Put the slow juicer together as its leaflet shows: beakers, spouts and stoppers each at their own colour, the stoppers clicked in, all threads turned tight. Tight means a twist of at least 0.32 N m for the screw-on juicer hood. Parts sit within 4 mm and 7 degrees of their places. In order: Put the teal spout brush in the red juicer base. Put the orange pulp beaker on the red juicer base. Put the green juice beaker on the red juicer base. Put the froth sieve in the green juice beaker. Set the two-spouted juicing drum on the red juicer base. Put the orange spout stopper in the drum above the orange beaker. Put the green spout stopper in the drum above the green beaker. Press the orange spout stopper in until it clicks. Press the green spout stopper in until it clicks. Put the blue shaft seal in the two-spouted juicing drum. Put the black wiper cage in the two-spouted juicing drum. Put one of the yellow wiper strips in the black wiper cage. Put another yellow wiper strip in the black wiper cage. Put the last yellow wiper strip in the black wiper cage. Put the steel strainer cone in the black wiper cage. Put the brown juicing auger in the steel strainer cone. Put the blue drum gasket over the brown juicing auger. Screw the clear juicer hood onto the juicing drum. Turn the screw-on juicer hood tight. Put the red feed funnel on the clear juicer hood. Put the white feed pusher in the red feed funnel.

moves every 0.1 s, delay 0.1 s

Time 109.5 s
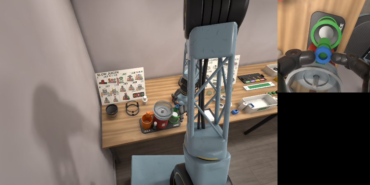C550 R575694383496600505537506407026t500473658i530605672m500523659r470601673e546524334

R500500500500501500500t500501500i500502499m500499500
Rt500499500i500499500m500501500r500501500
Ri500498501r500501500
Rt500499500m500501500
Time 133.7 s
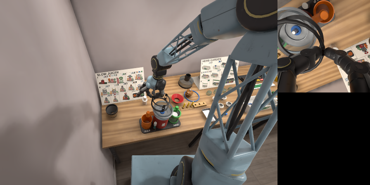C550 R531666383493600503405492531002t500485675i530595677m500510677r470594676e567511311

R512510493499499499500
R505507498
R502502499
hold
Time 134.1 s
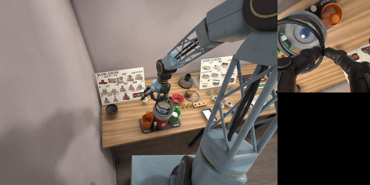C550 R535669381493600502405493530002t500485675i530595677m500510677r470594676e568511311

hold
R499502502500501499500
R499505504500501498500
R499505504t500520491m500472485
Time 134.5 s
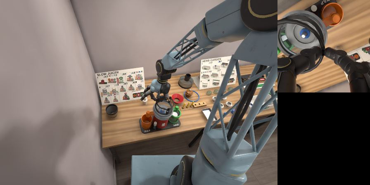C550 R535670382495600502405494531002t500485675i530595677m500510677r470594676e568512313

R500504502
R501505500
R500507499
R499505500
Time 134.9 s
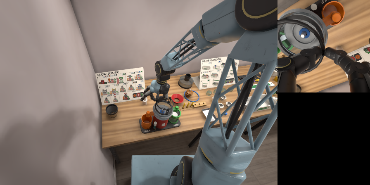C550 R535673382495600502405495531002t500485675i530595677m500510677r470594676e568513315

hold
hold
R500509500
R500518500
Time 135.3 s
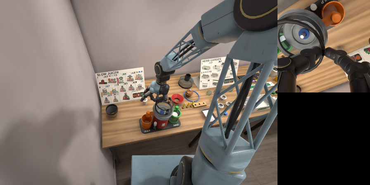C550 R535675383495600502405495531002t500485675i530595677m500510677r470594676e567514317

R500523500
R501522500
R500516499
R501511500501500500500
